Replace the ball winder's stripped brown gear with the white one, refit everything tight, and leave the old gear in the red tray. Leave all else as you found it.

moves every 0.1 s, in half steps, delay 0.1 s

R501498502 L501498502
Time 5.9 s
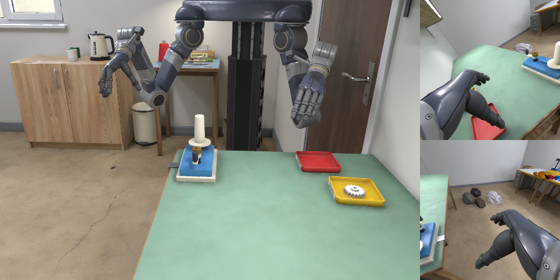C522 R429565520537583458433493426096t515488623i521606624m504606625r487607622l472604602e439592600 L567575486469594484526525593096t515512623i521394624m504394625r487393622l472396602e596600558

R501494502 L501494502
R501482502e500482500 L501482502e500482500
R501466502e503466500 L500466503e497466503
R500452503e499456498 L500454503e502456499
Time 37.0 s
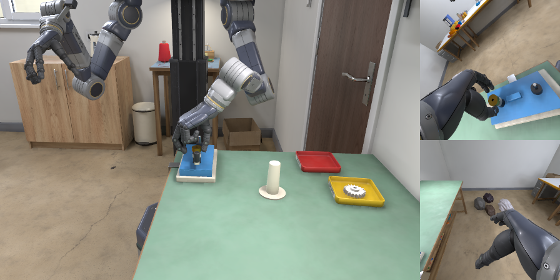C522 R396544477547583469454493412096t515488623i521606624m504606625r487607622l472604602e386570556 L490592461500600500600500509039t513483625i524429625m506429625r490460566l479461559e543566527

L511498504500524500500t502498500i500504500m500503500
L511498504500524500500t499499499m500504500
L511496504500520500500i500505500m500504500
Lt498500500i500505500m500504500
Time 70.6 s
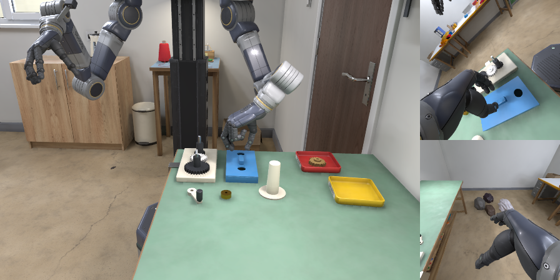C522 R396544476547583469454493412096t515488623i521606624m504606625r487607622l472604602e386570556 L524596471499600500600501495030t515476625i524431626m506431625r490459566l479461559e554570538

hold
hold
hold
L498516501t500494500i500505500m500505500
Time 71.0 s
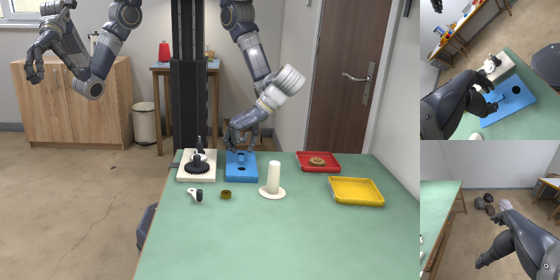C522 R396544476547583469454493412096t515488623i521606624m504606625r487607622l472604602e386570556 L525597471500600500600500495030t515476625i524431625m506431625r490459566l479461559e554570538

L498532501
L498534501500502500500t500494500i500506500m500505500
L498528501t500495500i500506500m500505500
L500516503t500495500i500506500m500505500
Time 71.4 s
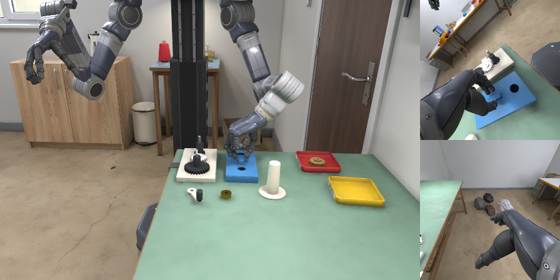C522 R396544476547583469454493412096t515488623i521606624m504606625r487607622l472604602e386570556 L525601471500600500600500495021t515471625i524435626m506435625r490459566l479461559e553571539

L500504503t500495500i500506500m500505500
Lt500495500i500506500m500505500
Lt500498499i500502499m500501500
Lt501491497i499504498m500502498l500500499
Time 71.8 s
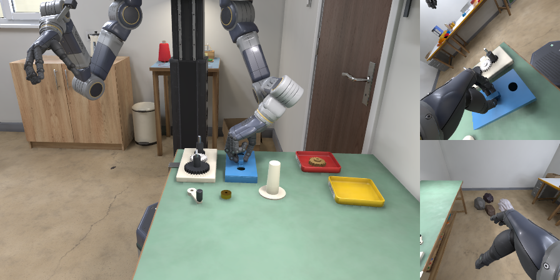C522 R396544476547583469454493412096t515488623i521606624m504606625r487607622l472604602e386570556 L525604471500600500600500494011t515467625i524441626m506441626r490459566l479461559e552571539

Lt502484494i498506497m500505497r500500497l500500497
L501498502t502481493i498509497m500508496
L501490502r500500497l501500497
L500478503t502483494r500500497l501499498
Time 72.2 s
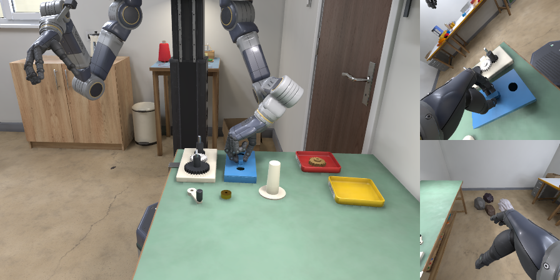C522 R396544476547583469454493412096t515488623i521606624m504606625r487607622l472604602e386570556 L525604471500600500600500494009t515465624i524441626m507440625r490459563l479461557e552571539

L491460502i498510496l501499498
L479444503r500500497l500500498
L457430502500498500500
L439426502i498509497r500499497l500500498
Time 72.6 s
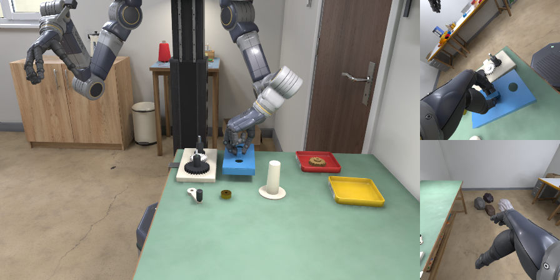C522 R396544476547583469454493412096t515488623i521606624m504606625r487607622l472604602e386570556 L523596471500600500600500494009t515465624i524441625m507440625r490460560l479460554e553570537

L424432504500498500500
L416442503
L410458503500498500500r500499498l500499499
L413474503e478490474
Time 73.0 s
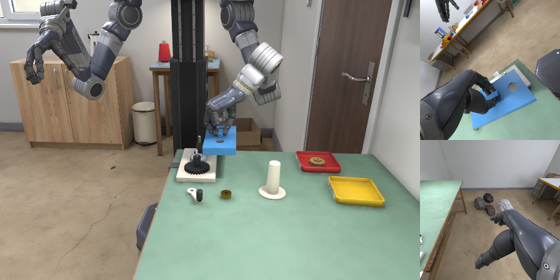C522 R396544476547583469454493412096t515488623i521606624m504606625r487607622l472604602e386570556 L507582471500600500600500496009t515465624i524441626m507440625r490459558l479460552e549567531

L437508503500498503500e484500493
L466536503
L488548502
L497544503500500500500
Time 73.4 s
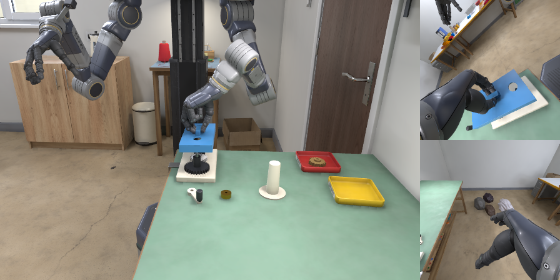C522 R396544476547583469454493412096t515488623i521606624m504606625r487607622l472604602e386570556 L493583471500600500600500497009t515465624i524441626m507440625r490458556l478459551e545567529

L501538502
L503532503
L503518503
hold
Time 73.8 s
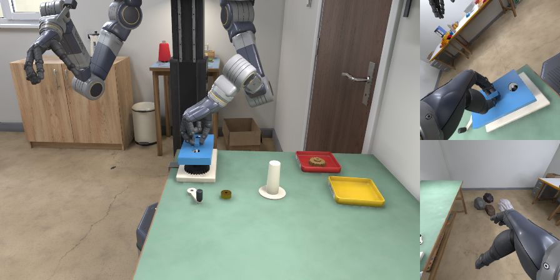C522 R396544476547583469454493412096t515488623i521606624m504606625r487607622l472604602e386570556 L492592471500600500600500497009t515465624i524441626m507440625r490458556l478459551e544570533

L501498502
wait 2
L503500500500498503500
L506502500500498506500
L506504500
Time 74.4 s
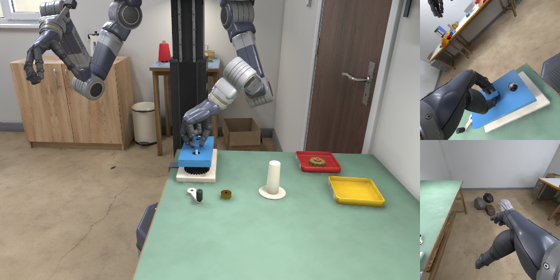C522 R396544476547583469454493412096t515488623i521606624m504606625r487607622l472604602e386570556 L492593471499600500600501498009t515465624i524441626m507440625r490458556l478459551e544570533

L503504503
L500506503
L500508503
L501510502
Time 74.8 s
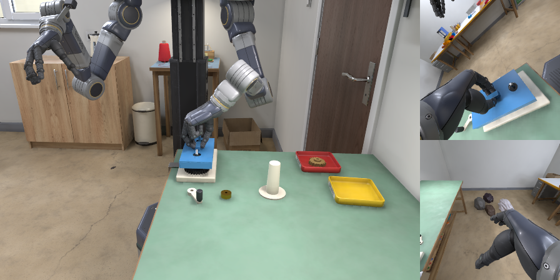C522 R396544476547583469454493412096t515488623i521606624m504606625r487607622l472604602e386570556 L493594471497600500600503498009t515465624i524441626m507440625r490458556l478459551e544571534

L501510502
L501506502
hold
hold
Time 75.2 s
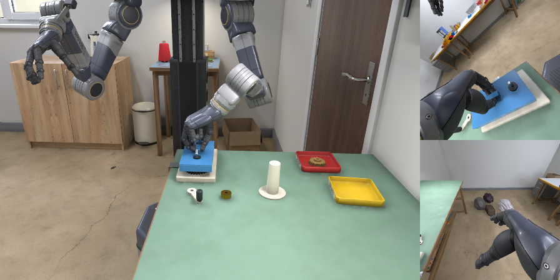C522 R396544476547583469454493412096t515488623i521606624m504606625r487607622l472604602e386570556 L493596471497600500600503498009t515465624i524441626m507440625r490458556l478459551e544572535

L500510503
L500522503t502488496i499507498m499507497r500499499l500499499
L501518502t501496499i500502499m500502499r500499500l500499500
L501508502t500501500i500499500m500499500r500501500l500500501
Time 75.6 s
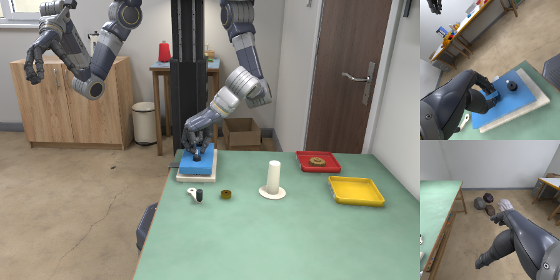C522 R396544476547583469454493412096t515488623i521606624m504606625r487607622l472604602e386570556 L493599471497600500600503498009t515465624i524441626m507440625r490458556l478459551e543572536

Lt500502500i500498500m500498500r500501500l500501501
Lt500503500i500497500m500497500
Lt500504500i500496500m500496500
Lt500505500i500495500m500496500r500501502l501500502
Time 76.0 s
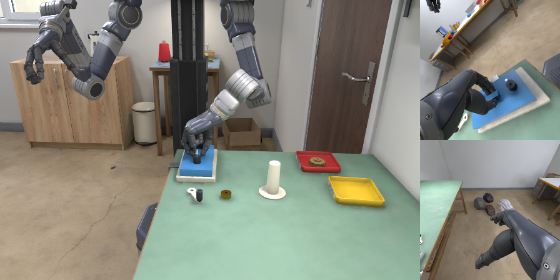C522 R396544476547583469454493412096t515488623i521606624m504606625r487607622l472604602e386570556 L493600471497600500600503498013t515467624i524439626m507439625r490458556l478459552e543572536

Lt500502500i500498500m500499500r500501506
L501484502t500510500i500491500m500492500l501501505
L502464499500498500500t500512500i500491500m499491500
L499454477500490500500t500508500r500500502l500500503
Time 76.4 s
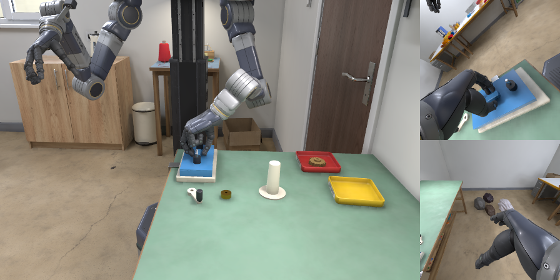C522 R396544476547583469454493412096t515488623i521606624m504606625r487607622l472604602e386570556 L493599471497600500600503498024t515473624i524433626m507434625r490460561l479460555e543572536

L496456449499480498500r500500502l500500502
L493474427500472497500r500500502
L492494417500468497500r500500502
L493510411499466498500r500500502l500500501
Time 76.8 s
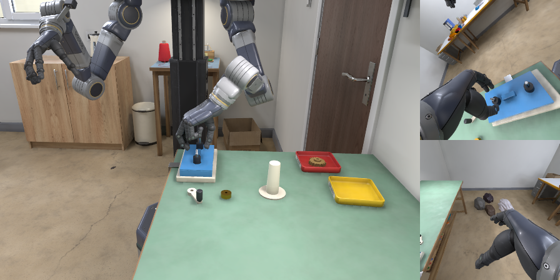C522 R396544476547583469454493412096t515488623i521606624m504606625r487607622l472604602e386570556 L492591461498600500599502512040t515481624i524426626m506426625r490460564l478460558e543567528

L494522410499466498500
L494536419499468498500l500501501
L494546429499472498500
L497546453499482498500
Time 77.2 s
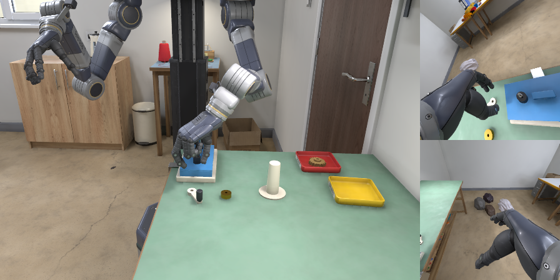C522 R396544476547583469454493412096t515488623i521606624m504606625r487607622l472604602e386570556 L490595442500600500593500536040t515481624i524426626m506426625r490460566l478460559e539561519

L499540477497490500500
L502526493
hold
hold
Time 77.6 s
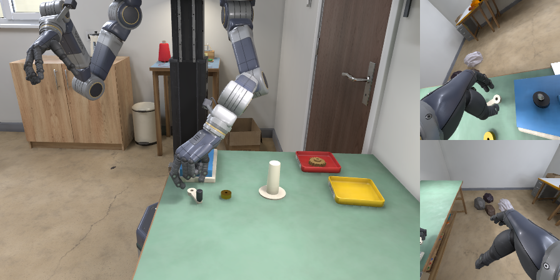C522 R396544476547583469454493412096t515488623i521606624m504606625r487607622l472604602e386570556 L490604435500600500590500544040t515481624i524426626m506426625r490460566l478461559e536560517

L500500503500500500500
hold
Lt500497500i500504500m500502500
L501508502500496500500t500495500i500506500m500505500
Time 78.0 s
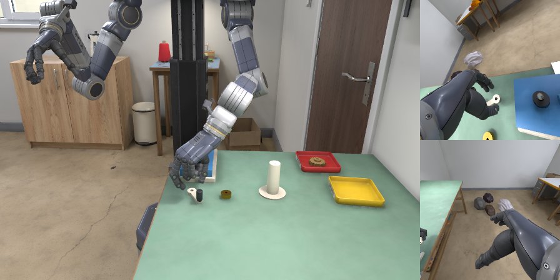C522 R396544476547583469454493412096t515488623i521606624m504606625r487607622l472604602e386570556 L490604435500600500590500544040t515481624i524426626m506426625r490460566l478461559e536560517

L503522500500490500500t500495500i500506500
L503528500t500496500i500506500m500505500
L503526503t500496500i500506500m500505500e503500500
L501516502t500496500i500506500m500505500
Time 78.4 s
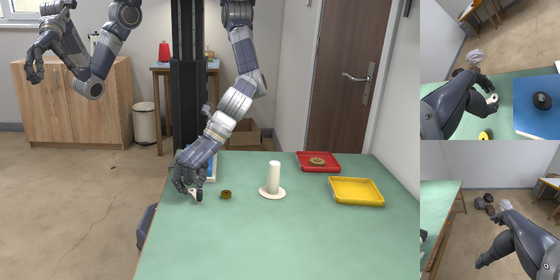C522 R396544476547583469454493412096t515488623i521606624m504606625r487607622l472604602e386570556 L490608434500600500588500548029t515475624i524433626m506431625r490460566l478461559e536561518

L501506502t500496500i500507500m500505500
Lt500496500i500507500m500505500
Lt499500500i499502499m500505500
Lm500505500
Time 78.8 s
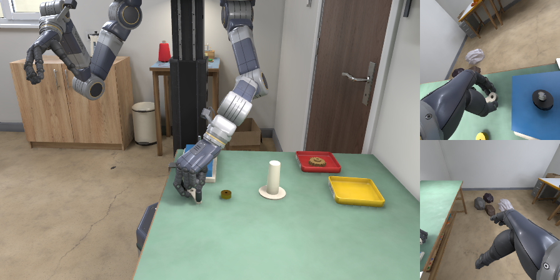C522 R396544476547583469454493412096t515488623i521606624m504606625r487607622l472604602e386570556 L490610434500600499588500548019t515472625i525439626m506438625r490460566l478461559e536561518

Lt501496499i499505499m500501500
Lt501489497i499508498m500502498r500500499l501500499
Lt502482495i499511497m500505497r500500497l501500497
Lt502480494i498511496m500507496
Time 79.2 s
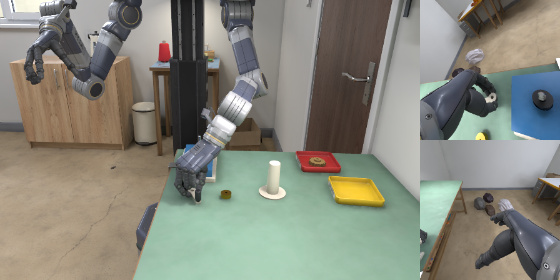C522 R396544476547583469454493412096t515488623i521606624m504606625r487607622l472604602e386570556 L490610434500600500588500548018t515472624i524440626m506439625r490460566l478461559e536561518

L503494503t503482495r500500497l501500497
L502484506r500500497l501499497
L502466512500502500500
L501454520500506500500r500500497l500500498
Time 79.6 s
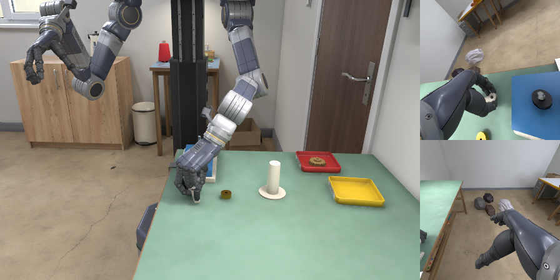C522 R396544476547583469454493412096t515488623i521606624m504606625r487607622l472604602e386570556 L490609435500600500588500548016t514471624i524441626m506440625r490460562l479461555e537561518

L503444537500512500500l500500498
L504436554500516500500r500499497l500500498
L506434566500520500500
L506440571502524499500
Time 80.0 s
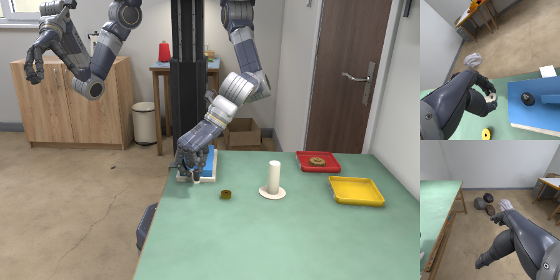C522 R396544476547583469454493412096t515488623i521606624m504606625r487607622l472604602e386570556 L491597442500600499591500541016t514471624i524441626m506440624r491460558l479460553e540563521

L507450573502524499500r499499499l500499499
L506462571502524499500
L504484554502518499500
L502508533502510499500t504482495r500499499l500499499
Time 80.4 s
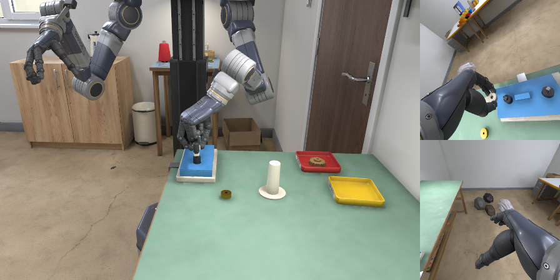C522 R396544476547583469454493412096t515488623i521606624m504606625r487607622l472604602e386570556 L492586457501600499597499525016t514471624i524441626m506440624r490458557l479459552e543566526

L502512514
L501506504501502502500
hold
hold
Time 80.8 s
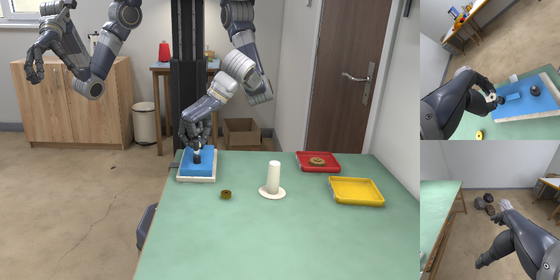C522 R396544476547583469454493412096t515488623i521606624m504606625r487607622l472604602e386570556 L492588461501600500598499520016t515471624i524441626m506440624r490458556l478458551e543567528

L501502502
L501506502
L501508502501500502500
L501510502
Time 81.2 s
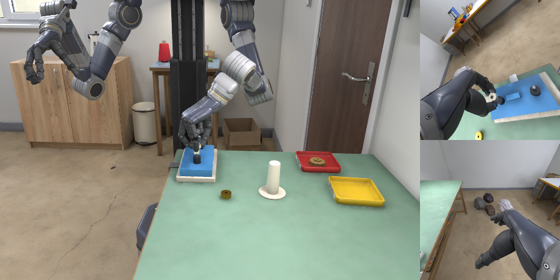C522 R396544476547583469454493412096t515488623i521606624m504606625r487607622l472604602e386570556 L492589461501600500598499520016t515471624i524441626m506440624r490458556l478458551e543568528

L501510502500500500500
L501510502
hold
hold
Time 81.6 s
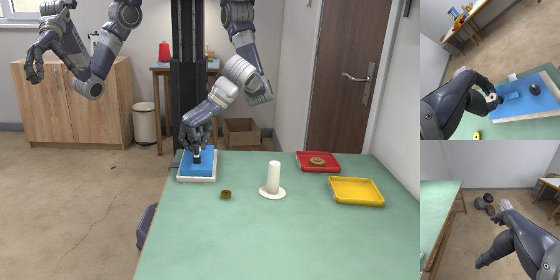C522 R396544476547583469454493412096t515488623i521606624m504606625r487607622l472604602e386570556 L492591461501600501598499520016t515471624i524441626m506440624r490458556l478458551e543568529

hold
L501506502
L501514502
L500516503
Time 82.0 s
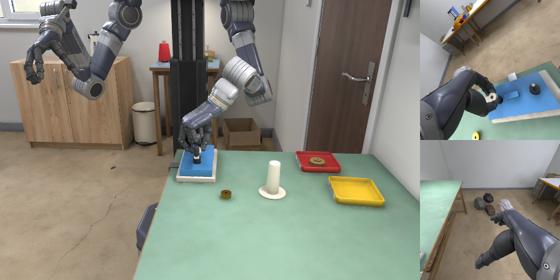C522 R396544476547583469454493412096t515488623i521606624m504606625r487607622l472604602e386570556 L492592461501600500598499520016t515471624i524441626m506440624r490458556l478458551e543568529

L500514503t502486496i499508497m500505498
L501510502t501495499i500503499m500502499
L501506502t500501500i500499500m500499500
Lt500502500i499498500m500498500
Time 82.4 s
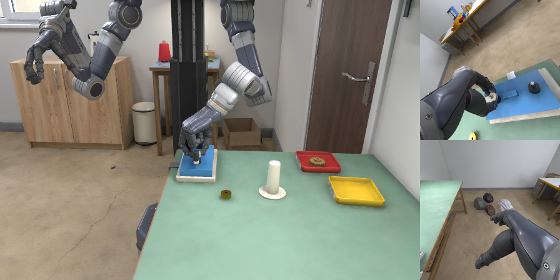C522 R396544476547583469454493412096t515488623i521606624m504606625r487607622l472604602e386570556 L492595461501600501598499520017t515472624i525440626m507439625r490458556l478458551e542569530

Lt500503500i499497500m500497500
Lt500504500i500496500m500496500
Lt500506500i500490500m500493501r500500503l500501504
Lt501502500i500492500r500501504l500501503
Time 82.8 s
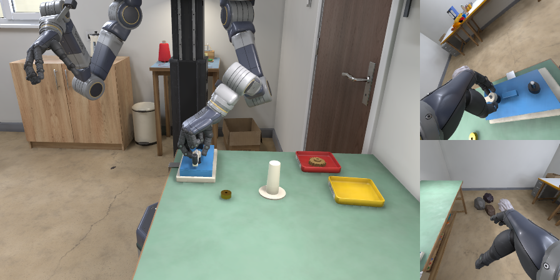C522 R396544476547583469454493412096t515488623i521606624m504606625r487607622l472604602e386570556 L492596461501600500598499520025t514476624i524436626m507435625r490458556l478458551e542569531

L501490502t501503500i499493500m500494501r500500505l501502505
L501472502t500504500i499494500m500493500r500500504l500500503
L505452496500496500500t500504500r500500504l500500503
L512440487500488500500r500500502l500500503e513480476
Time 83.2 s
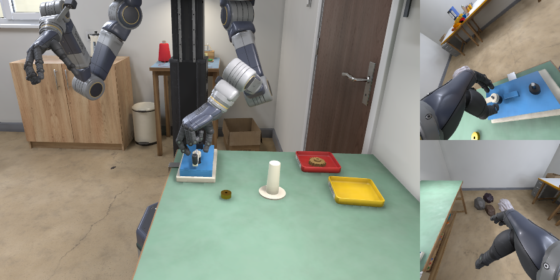C522 R396544476547583469454493412096t515488623i521606624m504606625r487607622l472604602e386570556 L492592461501600500598499520039t515480624i523426626m507427626r490458562l478460556e543569530

L519444476500478500500r500500502l500500502
L524464466500472500500
L527484461500468500500r500501501l501501501
L529498460500466500500r500501501
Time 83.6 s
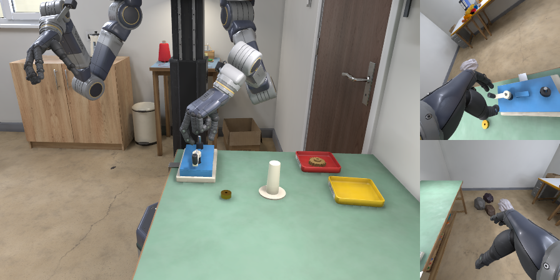C522 R396544476547583469454493412096t515488623i521606624m504606625r487607622l472604602e386571556 L496582455501600501593499537042t515482624i523425626m507425625r490458564l478460559e545565525

L529506460498466501500
L527514461497468500500r500501501
L527522461499466498500
L529526460500466500500
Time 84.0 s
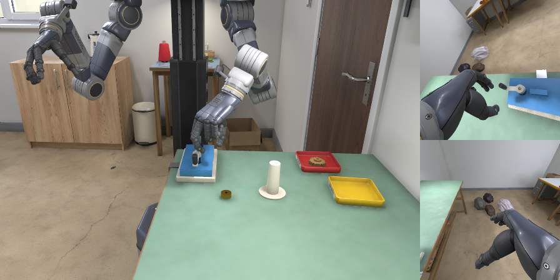C522 R396544476547583469454493412096t515488623i521606624m504606625r487607622l472604602e386571556 L502584445500600500581499559042t515482624i523425626m507425625r490460566l479461559e545565525

L529532460498466501500
L527538461497468500500
L526544462499468498500
L526550465499470498500
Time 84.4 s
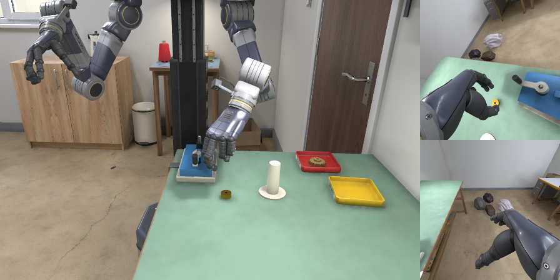C522 R396544476547583469454493412096t515488623i521606624m504606625r487607622l472604602e386571556 L509592436500600500563500578042t515482624i523425626m507425625r490460566l479461559e544565526

L521552472497476500500
L513544484497484500500
L506528495
L502510499500498500500
